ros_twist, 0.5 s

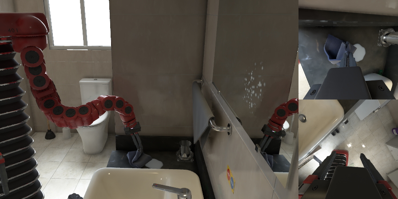R 654 -169 1169, 0 0 -100, 0 -100 0, 80. L 410 554 931, 20 24 -95, 64 71 31, 6. Camera 1331 -220 1626, -70 64 -33, 67 74 0

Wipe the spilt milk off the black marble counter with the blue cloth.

right_twist: {linear: {x: 0.000, y: 0.000, z: 0.000}, angular: {x: 0.00, y: 0.00, z: 0.00}}
right_gripper: {position: 0.080}
left_twist: {linear: {x: 0.069, y: 0.111, z: -0.078}, angular: {x: 0.20, y: -0.16, z: 0.13}}
left_gripper: {position: 0.006}
